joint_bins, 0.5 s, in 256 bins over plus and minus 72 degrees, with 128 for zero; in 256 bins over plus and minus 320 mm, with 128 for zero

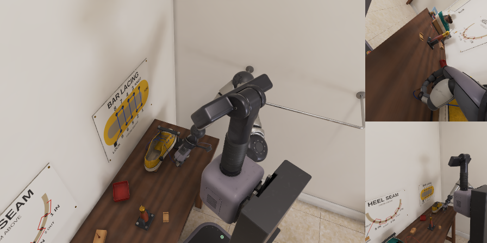R joints 127 43 19 131 -43 -4 -72, 346 -71 44, 15 1 -99, -1 100 1, 0, tips 15 33 91, 16 43 93, 6 38 53, -8 37 46. Torso joints 744. Base. Camera -161 426 1098, 48 -49 -73, -71 -71 0

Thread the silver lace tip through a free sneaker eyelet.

122 125 124 130 126 138 126 0 128 126 130 128 130 130 128 128 128 128 128 129 128 128 128 128
